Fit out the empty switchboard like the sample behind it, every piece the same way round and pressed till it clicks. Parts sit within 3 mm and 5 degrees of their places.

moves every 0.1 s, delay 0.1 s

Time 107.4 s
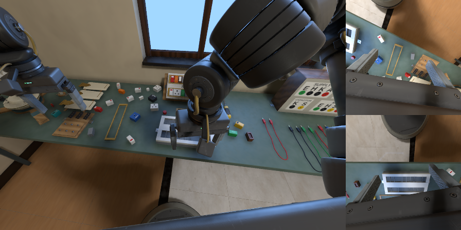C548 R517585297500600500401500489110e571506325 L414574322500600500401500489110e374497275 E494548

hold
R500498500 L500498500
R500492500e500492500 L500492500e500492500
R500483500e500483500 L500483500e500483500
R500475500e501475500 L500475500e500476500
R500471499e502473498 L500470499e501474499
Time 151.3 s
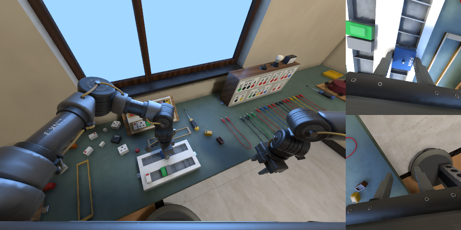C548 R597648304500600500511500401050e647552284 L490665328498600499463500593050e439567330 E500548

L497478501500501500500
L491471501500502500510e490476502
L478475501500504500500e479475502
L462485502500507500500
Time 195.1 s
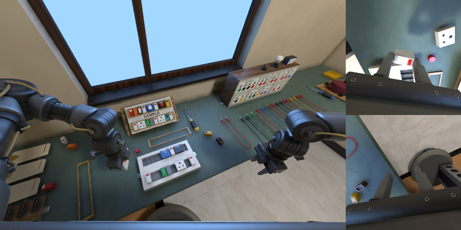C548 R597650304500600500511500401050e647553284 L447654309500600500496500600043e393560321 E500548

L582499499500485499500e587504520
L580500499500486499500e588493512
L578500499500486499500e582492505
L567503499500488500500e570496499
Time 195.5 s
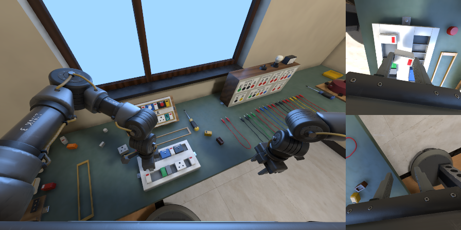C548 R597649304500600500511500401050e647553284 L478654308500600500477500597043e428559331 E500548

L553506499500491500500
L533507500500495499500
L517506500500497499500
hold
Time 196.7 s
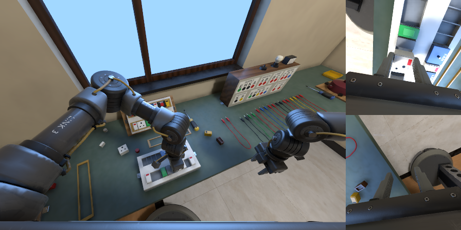C548 R597649304500600500511500401050e647553285 L501659309500600500463500593043e452562329 E500548

L500513500
L500513500
L500513500
L500514500
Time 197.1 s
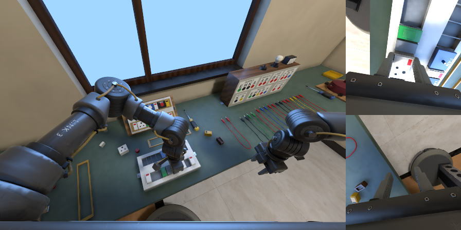C548 R597649304500600500511500401050e647553285 L501665309500600500463500593043e452567329 E500548

L500512500
L500514500
hold
hold
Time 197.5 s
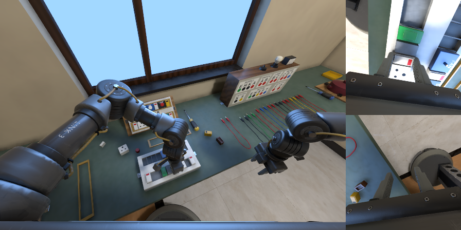C548 R597649305500600501511501401050e647553286 L502666309500600500463500593043e452568330 E500548

L501514500
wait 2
L501507500
L501501500500500500510
L501500500500500500507
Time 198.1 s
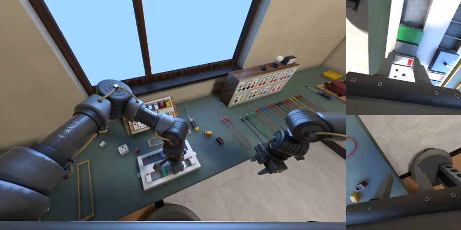C548 R597649304500600501511500401050e648553285 L502666309500600500463500593043e453568329 E500548

hold
hold
L499498499
L499494500e500492501
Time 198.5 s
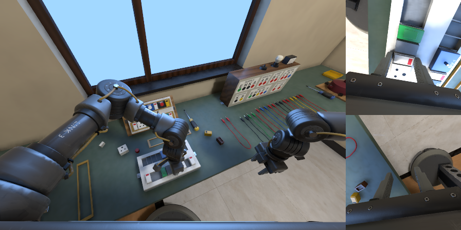C548 R597649304500600500511500401050e647553284 L502666308500600500463500593050e452568328 E500548

L499490501e499488502
L497484501
L492481501500500500510
L478484503
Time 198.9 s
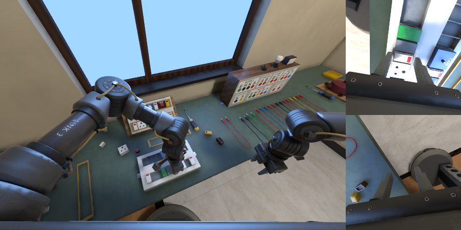C548 R597650304500600500511500401050e647553284 L501662309500600500463500593050e451563329 E500548

L463493506500501500500
L444499509
L432501510499502500500e432494501
L423501508499502500500e422491496
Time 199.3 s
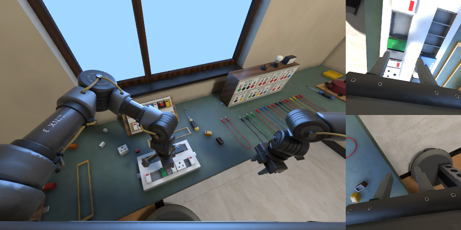C548 R597650304500600500511500401050e647553285 L489659311500600501464499593060e439561331 E500548

L421500506500502500500
L421500503500502500500
L420500500500503500500
L420500498e420494463
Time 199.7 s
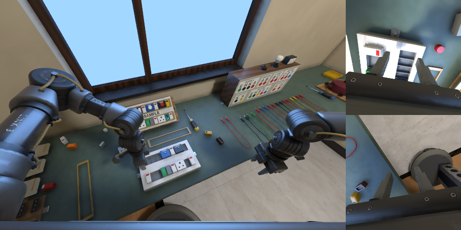C548 R597649304500600500511500401050e647553284 L459659313500600500467500594060e408558327 E500548

L421500495500502501500e422492458
L421500493500502501500e422499446
L421501489500503500500e423504434
L421499487
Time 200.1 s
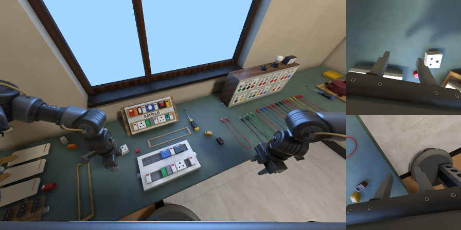C548 R597649304500600500511500401050e647553284 L428659312500600500470500595060e376557310 E500548

L421501485500502500500
L423500482500502501500
L424500480500502501500
L425500477500502501500
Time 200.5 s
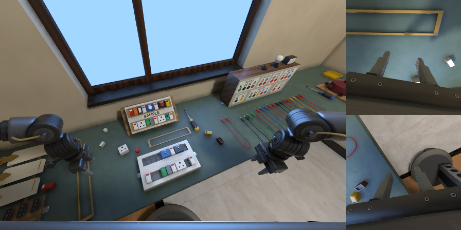C548 R597649304500600500511500401050e648553284 L398659306501600500473500596060e352556281 E500548

L425500475500503500500
L425500471
L427500469501503501500
L429500467
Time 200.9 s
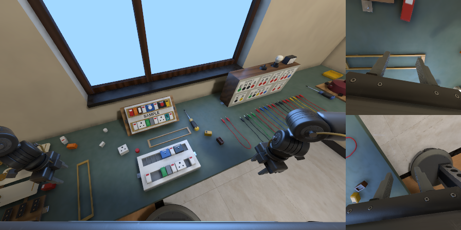C548 R597649304500600500511500401050e647553284 L368658296501600500476501597060e342556252 E500548

L429500465500502501500
L431500462500502501500
L432500459500503501500
L434500456500503501500
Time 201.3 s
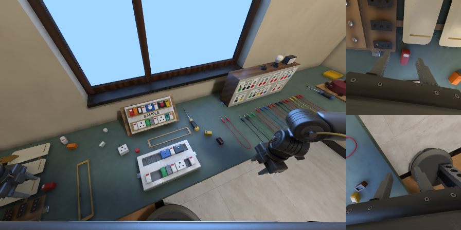C548 R597649304500600500511500401050e647553284 L341658283501600500478500598060e341557231 E500548

L435500454500503500500
L438501453e503500483
L442503453500502501500e502501489
L452510458500502501500e500503499
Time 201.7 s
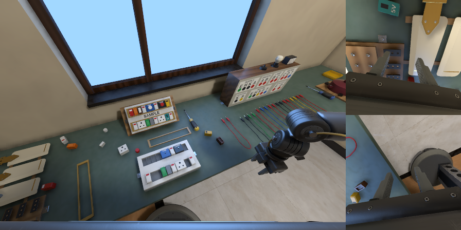C548 R597649304500600500511500401050e647553285 L316659265501600500482500598060e342556221 E500548

L463516465
L477516479
L488511489499501501500
L496506496
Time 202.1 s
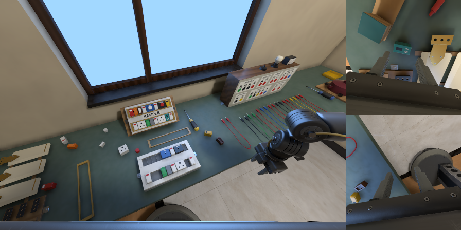C548 R597650304500600500511500401050e648553285 L300664251501600500483500599060e342557223 E500548

L499502499
hold
hold
hold
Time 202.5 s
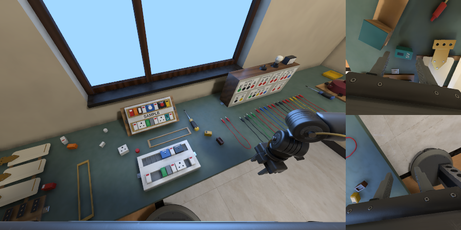C548 R597650304500600500511500401050e647553285 L299665250500600500484500599060e342558224 E500548

L500506500500499500500
L501512500500498500500
L501516501
L501517501e498500516
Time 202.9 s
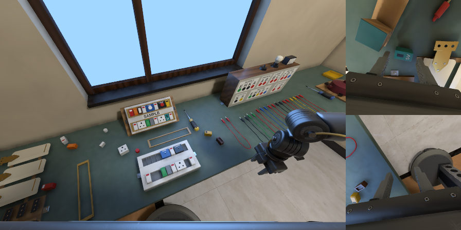C548 R597650304500600500511500401050e647553285 L299668250500600500482500598060e341558225 E500548

L500513501500499500500e500498515
L501508499500499500479e499498510
L500503500e500499504
Le500500501
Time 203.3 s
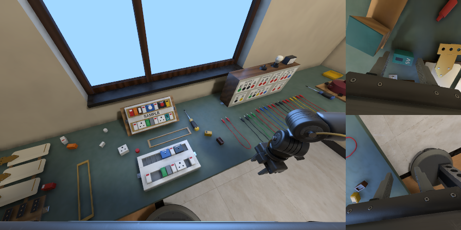C548 R597649304500600500511500401050e647553284 L299673250500600500481500598060e341558230 E500548

hold
hold
hold
L501499501
L503494502500501500500
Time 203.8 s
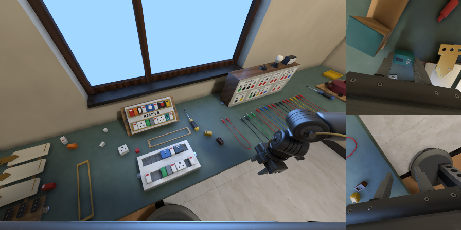C548 R597649304500600500511500401050e647553285 L299673250500600500481500598043e341558231 E500548

L507486504500503500500
L519474510500508499500
L532463519500513499500
L547459529500520500500
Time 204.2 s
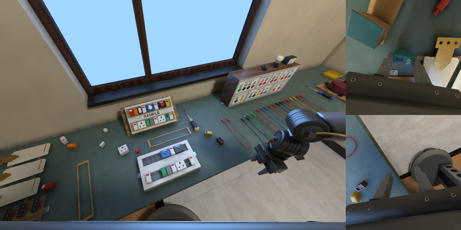C548 R597649304500600500511500401050e648553284 L303668252500600500486500599043e342556226 E500548

L558463535500525500500
L565476539500528500500
L568489540500529499500
L570498540500529499500
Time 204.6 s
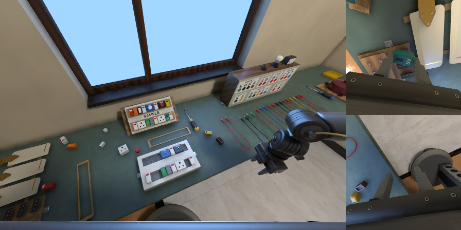C548 R597649304500600500511500401050e647553285 L322654265499600500516500599043e342551218 E500548

L571500539500529499500
L571501538500528499500
L571500536500528499500
L572500534500528500500
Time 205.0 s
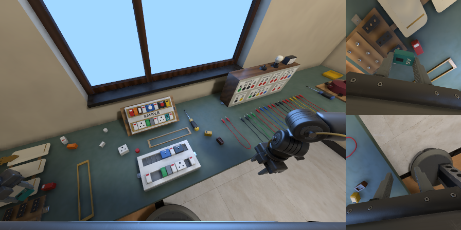C548 R597649304500600500511500401050e647553285 L350654280500600500552500585043e341553228 E500548

L572500533500529500500
L573501531499529500500e508514571
L573500530499529499500e515513576
L575499528500529499500e524512581
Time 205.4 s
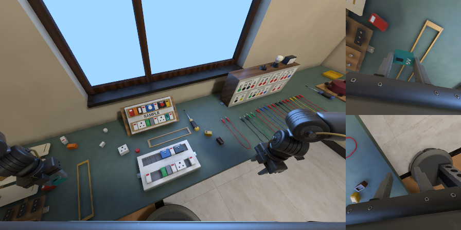C548 R597650304500600500511500401050e647553285 L381654294500600500583500555043e344560259 E500548

L576500525500528500500e533511585
L577500523500528500500e543504588
L577499521500529500500e555497588
L577499519500529499500e566492582
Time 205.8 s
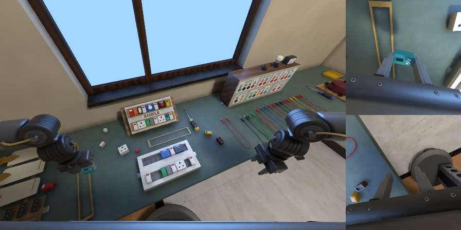C548 R597649304500600500511500401050e647553285 L407654303500600500597500525043e354562284 E500548

L577499516500529500500e573493575
L578500514500528500500e578498565
L580500512500529500500e584494557
L579500511500529499500e586494544
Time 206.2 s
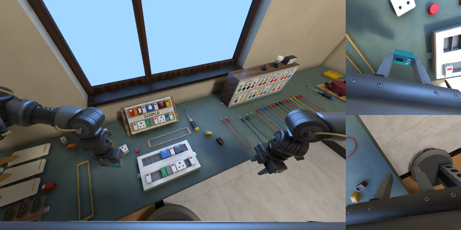C548 R597650304500600500511500401050e647553285 L436654310499600500599501486043e382560314 E500548

L579499509500529499500e584494534
L579500507500528499500
L579500505500528500500
L579499505500528500500
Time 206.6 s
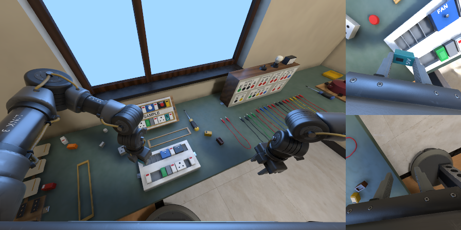C548 R597650304500600500511500401050e647553285 L467654313500600500586500450043e415558329 E500548

L579499503500529500500
L578499503500528499500
L574500502500527499500e570497492
L563503502501523499500
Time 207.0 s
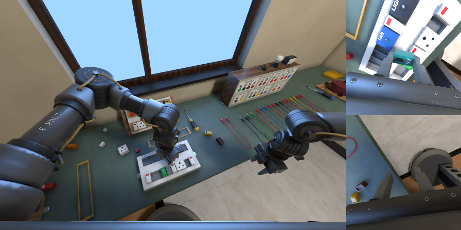C548 R597650304500600500511500401050e647553285 L497654315499600499561500421043e445559330 E500548

L550506501501518499500
L532507501501511499500
L516507501500506499500
L505504501
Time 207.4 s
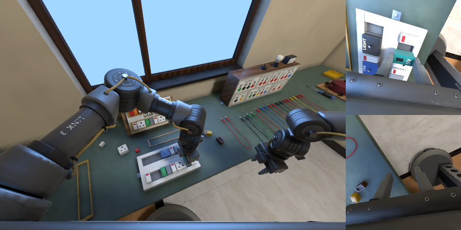C548 R597649304500600500511500401050e647553284 L518655316500600500539500408043e465559326 E500548

L501501500500501500500
hold
hold
hold
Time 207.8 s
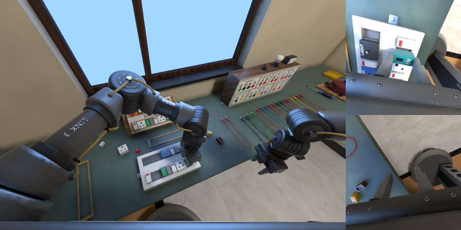C548 R597649304500600500511500401050e648553284 L520656316500600500537500407043e467559326 E500548

hold
hold
L498500500
L498500500
hold
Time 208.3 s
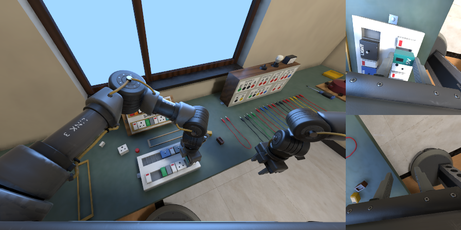C548 R597649304500600500511500401050e647553284 L519656316500600500537500407043e466559326 E500548

hold
L499507499500500500490
L498514499
L499518499
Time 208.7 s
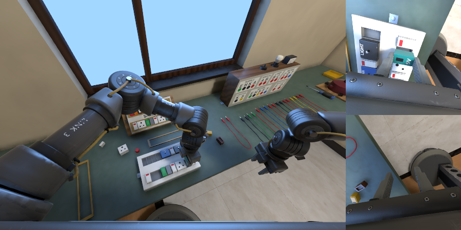C548 R597649304500600500511500401050e647553284 L519657316500600500537500407043e466560326 E500548

L499516500
L500513500
L500513500
L499515500
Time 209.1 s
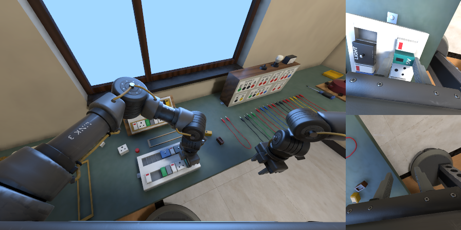C548 R597649304500600500511500401050e647553285 L519663316500600500537500407043e467565325 E500548

L499517500
L499512500
L499513500
L499514500
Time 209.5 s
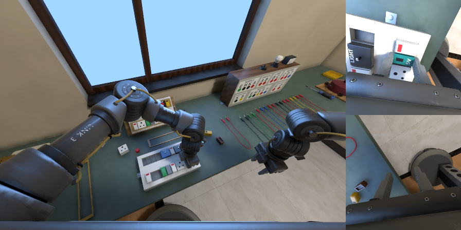C548 R597649305500600501511500401050e648553285 L519666316500600500537500407043e467567326 E500548

hold
hold
L499507500
L499501500500500500510
L499500500500500500507
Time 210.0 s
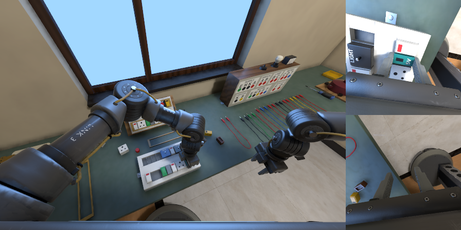C548 R597649304500600500511500401050e647553285 L519666316500600500537500407043e467567325 E500548

hold
L499499500
hold
L500493500
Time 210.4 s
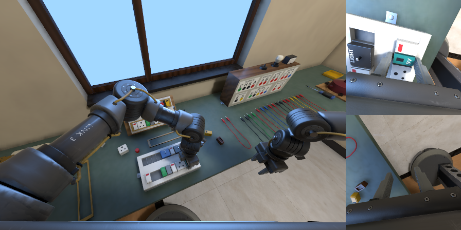C548 R597649304500600500511500401050e647552285 L519666316500600500537500407050e467566325 E500548

L500488500
L497477501
L491471502500499500510
L479475504
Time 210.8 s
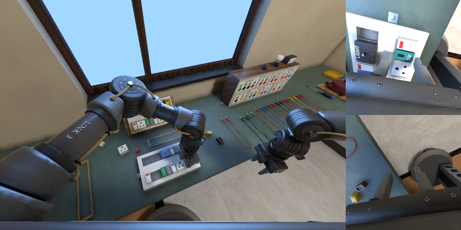C548 R597649304500600500511500401050e647553284 L517658316500600500537500407050e464561326 E500548

L464485508500498500500
L447495513500496500500
L435499516499495500500
L427501518499495501500e432492507
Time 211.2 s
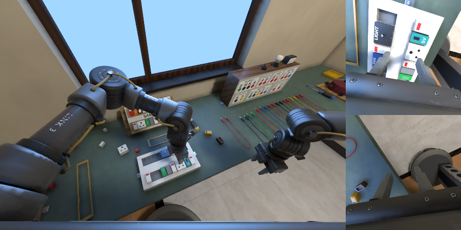C548 R597649304500600500511500401050e647553284 L503654319500600501540500409060e453558330 E500548

L425500518500495501500
L424500518500495500500
L424499517500495500500
L424500518500495500500
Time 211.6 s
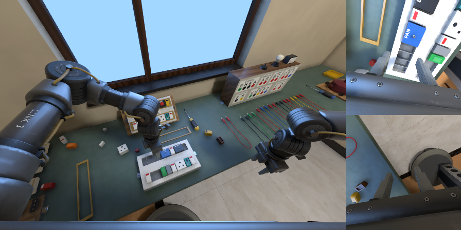C548 R597648304500600500511500401050e647552284 L474654326500600500546500411060e425554331 E500548

L424501519500495500500e432491481
L426504518500495500500e437494477
L429507517500496501500
L438518514500496501500
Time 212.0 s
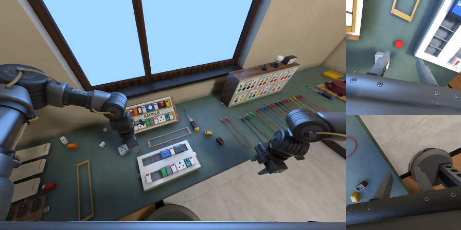C548 R597649304500600500511500401050e647553284 L445656333501600500552500415060e398553323 E500548

L451524511500497500500
L469524507500498500500
L484516505
L495507502
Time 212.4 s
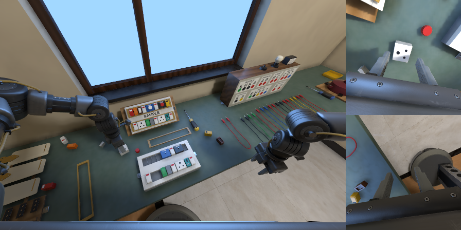C548 R597649304500600500511500401050e648553284 L428664337500600500555499416060e384558316 E500548

L499502501
hold
L500500499
hold
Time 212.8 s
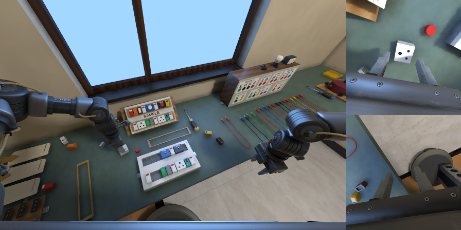C548 R597649304500600500511500401050e647553285 L427665338500600500555500417060e383559316 E500548

L500503500
L501509500
L501514499500499500500
L500517499
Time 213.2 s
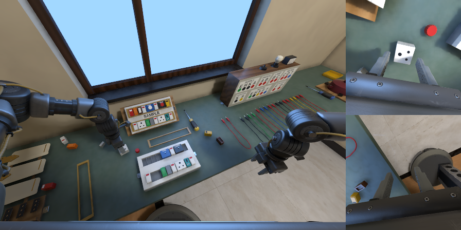C548 R597649304500600500511500401050e647553285 L427667337500600500555500417060e384560316 E500548

L500515500
L500511500
L501506500500500500479
L500502500
